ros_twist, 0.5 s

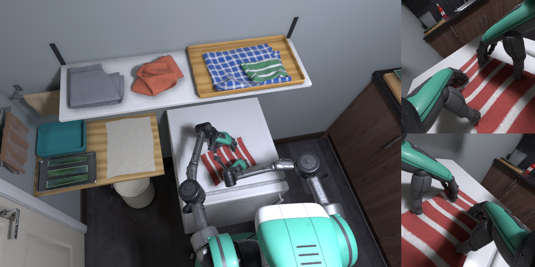R 484 11 22, 24 7 -97, 46 -88 5, 83, tips 15 -2 125, 21 96 126, 4 97 126, -13 97 122, -27 94 107. L 586 34 21, -17 -4 -98, 5 100 -5, 84, tips 15 3 125, 21 -96 125, 4 -97 126, -13 -97 122, -28 -96 107. Base. Camera 18 328 1360, 45 -12 -88, -19 -98 4

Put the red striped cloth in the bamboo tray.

right_twist: {linear: {x: 0.003, y: 0.000, z: -0.008}, angular: {x: 0.00, y: 0.00, z: 0.00}}
right_gripper: {position: 0.084}
right_thumb: {thumb_x: 0.000, thumb_y: 0.003, thumb_z: 0.001}
right_index: {index_x: 0.000, index_y: 0.000, index_z: 0.000}
right_middle: {middle_x: 0.000, middle_y: 0.000, middle_z: 0.000}
right_ring: {ring_x: 0.000, ring_y: -0.007, ring_z: 0.000}
right_little: {little_x: 0.000, little_y: -0.007, little_z: 0.002}
left_twist: {linear: {x: -0.001, y: -0.001, z: -0.004}, angular: {x: 0.00, y: 0.00, z: 0.00}}
left_gripper: {position: 0.084}
left_thumb: {thumb_x: 0.000, thumb_y: 0.000, thumb_z: 0.000}
left_index: {index_x: 0.000, index_y: 0.000, index_z: 0.000}
left_middle: {middle_x: 0.000, middle_y: 0.000, middle_z: 0.000}
left_ring: {ring_x: 0.000, ring_y: 0.000, ring_z: 0.000}
left_little: {little_x: 0.000, little_y: 0.000, little_z: 0.000}
cmd_vel: {linear: {x: 0.000, y: 0.000}, angular: {z: 0.000}}
